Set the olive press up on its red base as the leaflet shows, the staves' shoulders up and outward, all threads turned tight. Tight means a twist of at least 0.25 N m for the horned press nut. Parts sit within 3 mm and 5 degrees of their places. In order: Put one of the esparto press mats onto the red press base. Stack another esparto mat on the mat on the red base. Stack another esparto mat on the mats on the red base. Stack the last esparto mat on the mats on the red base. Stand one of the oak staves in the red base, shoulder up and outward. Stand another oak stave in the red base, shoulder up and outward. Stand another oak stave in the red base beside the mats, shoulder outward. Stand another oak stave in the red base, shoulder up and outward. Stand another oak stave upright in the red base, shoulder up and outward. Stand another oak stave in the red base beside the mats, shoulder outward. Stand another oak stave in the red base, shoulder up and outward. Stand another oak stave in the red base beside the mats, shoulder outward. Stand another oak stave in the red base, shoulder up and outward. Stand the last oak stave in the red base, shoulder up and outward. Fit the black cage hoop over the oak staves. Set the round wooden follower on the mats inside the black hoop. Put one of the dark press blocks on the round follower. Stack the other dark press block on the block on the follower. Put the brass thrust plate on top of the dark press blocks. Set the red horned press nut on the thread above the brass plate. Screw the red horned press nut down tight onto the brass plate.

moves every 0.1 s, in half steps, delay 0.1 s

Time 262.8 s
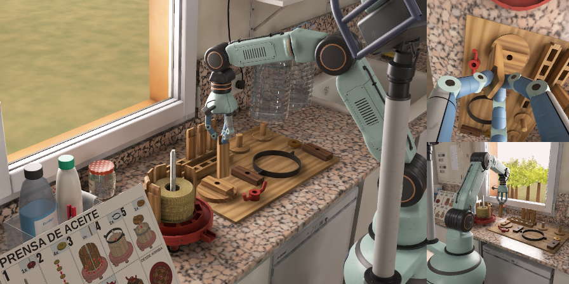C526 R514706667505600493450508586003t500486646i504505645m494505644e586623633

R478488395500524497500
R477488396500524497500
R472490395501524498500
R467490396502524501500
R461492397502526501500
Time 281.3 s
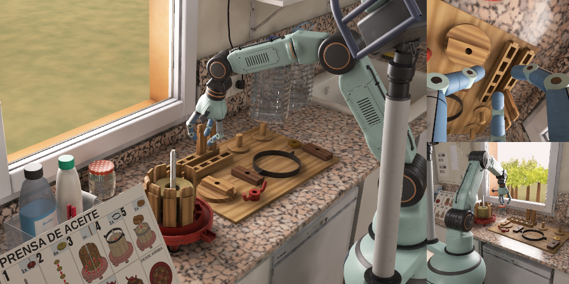C526 R501710680481597514433477571040t500472646i524514646m476514646e587623633

R484514603508496503500
R486514604506496502500
R492512603505496504500
R496510604
R502510606504498501500
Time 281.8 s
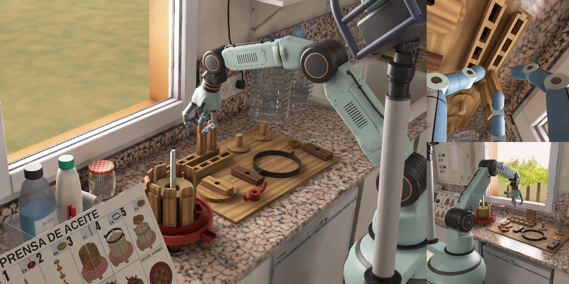C526 R497714708478596517431472567040t500472646i524514646m476514646e579635647

R506512601
R508518580
R507522555
R504514528
R501506508
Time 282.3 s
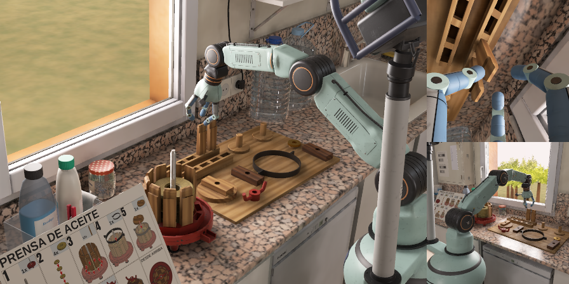C526 R498717731478596518430471566040t500472646i524514646m476514646e576650661

hold
hold
R500518500502498501500
R500538500502496501500
R500540500
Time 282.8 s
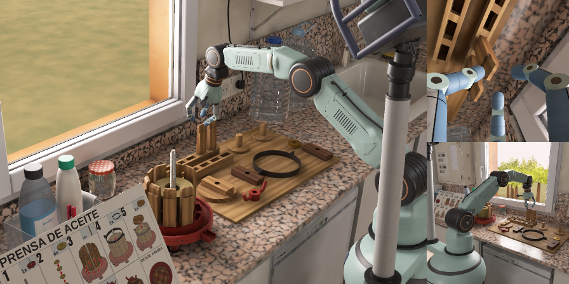C526 R499720733477595519430470565040t500472646i524514646m476514646e576651662

R500532500500498500500
R500516500
hold
hold
Rt500504500i496498500m504498500
hold
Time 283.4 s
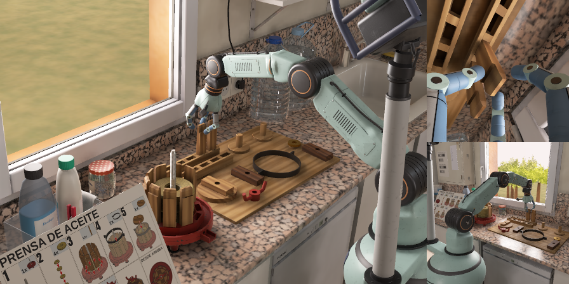C526 R499726733477595519429470564040t500472646i524514646m476514646e575652662

Rm504498500
Rt500504500i496498500m504497500
Ri496498500m504497500
Rt500504500m504497500
Rt500504500i496498500m504498500
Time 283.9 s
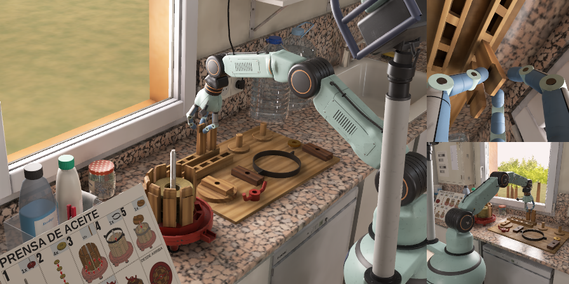C526 R499726733477595519429470564029t500477646i520511646m481511647e575652662

Ri496498500m504498500
Rt500504501i496498500m504498500
Rt500504501i496498500m504498500
Rt500504500i496498500m505497500
Rt500499500i496497500m505497500
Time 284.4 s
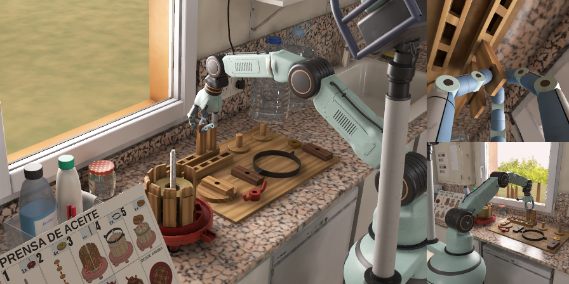C526 R499726733477595519429470564017t500483647i514509647m487508647e575652662

Ri496496499m505496499
Ri495496499m506496499
Rm506496499
Ri496497500
Ri496497500m504497499
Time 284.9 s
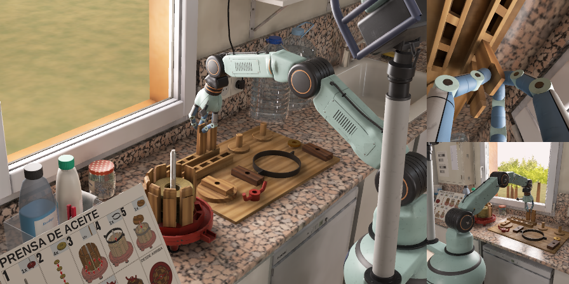C526 R499726733477595519429470564010t500481647i509506647m493505647e575652662

Ri495497500
Rt500507497i493495496m508494495
Rt500519490i479487483m522486482
Rt500530482i468481469m533480468
R500500500t500532479i466480465m536479463
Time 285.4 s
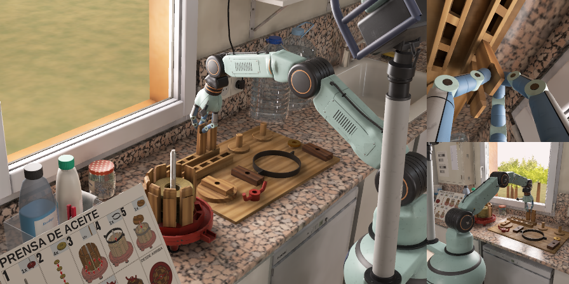C526 R499726733477595519429470564006t500481647i506504647m495504647e575652662

Rm535479464
hold
hold
R499480502
R499460502
R499450502
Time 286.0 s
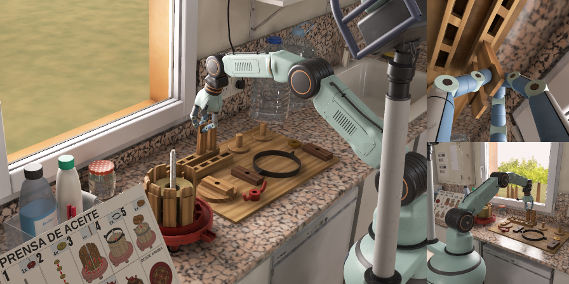C526 R499725733478596518429471564004t500482646i505504646m496503646e575652662

R498452496
R496456468502496501500
R496464435500492497500t500530481i467481467
R499474407499488494500
R502488395499484492500
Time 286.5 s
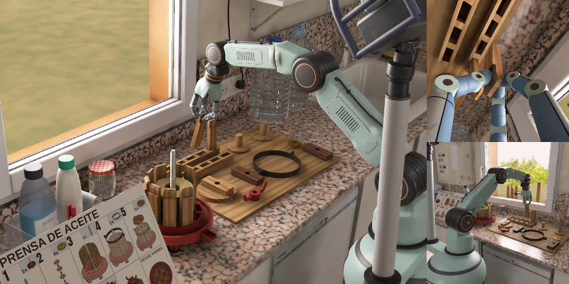C526 R498714726477596518427471562002t500483646i505503645m496503646e577644657

R508494392497480490500
R513498391495474489500
R516500393497468488500
R518500397497466488500
R518500404495464486500
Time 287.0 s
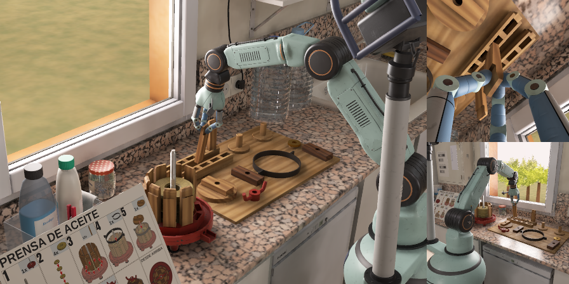C526 R501712697482598512414479545002t500483646i505503645m496503646e582630642

R516500410495464486500
R514498416494464488500
R511496417494462491500
R510494415494462491500
R505490415496464492500
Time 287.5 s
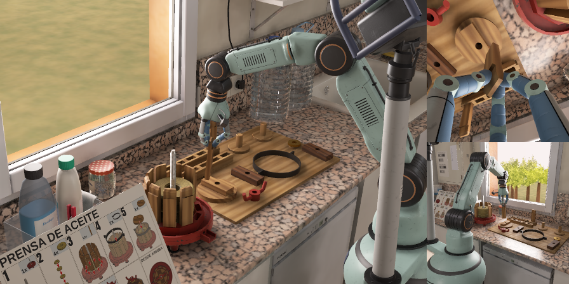C526 R506712672490599504402489514002t500483646i505503645m496503646e586623633

R497488409495464494500
R489486400495464494500
R476486398496470495500
R466486401497476498500
R466500421497484500500
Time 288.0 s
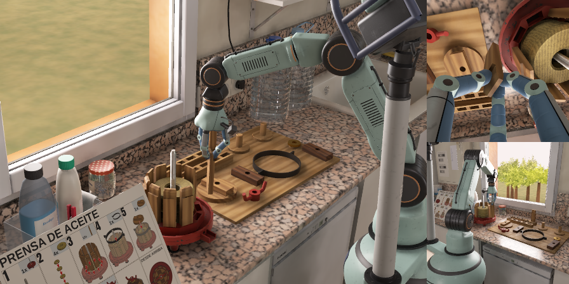C526 R504709647495600499402495482002t500484646i505503645m496503646e587620624

R473512445497492500500
R485512474498496499500
hold
hold
R500498500
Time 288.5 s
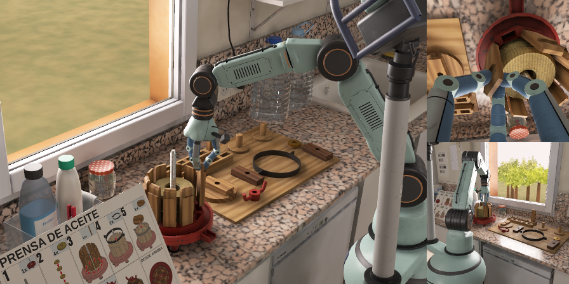C526 R499710634496600497404496474002t500484646i505503645m496503646e583622621

R498500499
R494506498500502500500
R491512498
R491516498501502498500
R494520498
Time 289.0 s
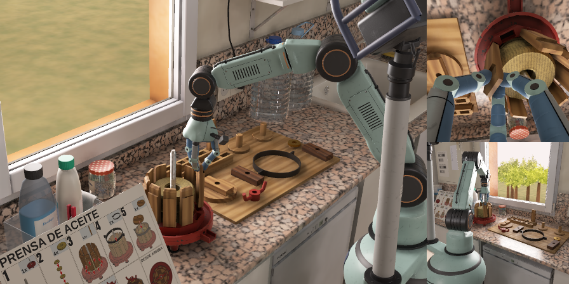C526 R498711634496600497403496475002t500484646i505503645m496503646e582623621

R497524498
R501526498
R500526500
R500524500
R500516500
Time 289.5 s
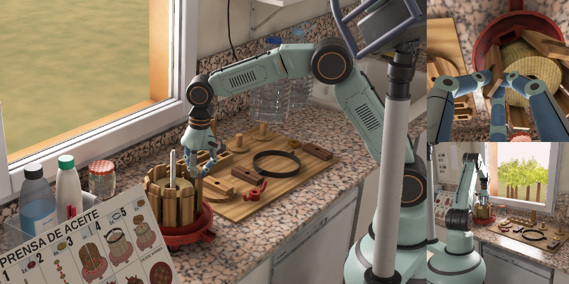C526 R497717633497600498403496475002t500484646i505503645m496503646e579625621

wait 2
Rt500523487i474485477m528483475
Rt500508497i490494494m511494494
Rt500499500i501500500m499500500
Rt500497500i502501500m497501500
Rt500496499i504502499m496502499
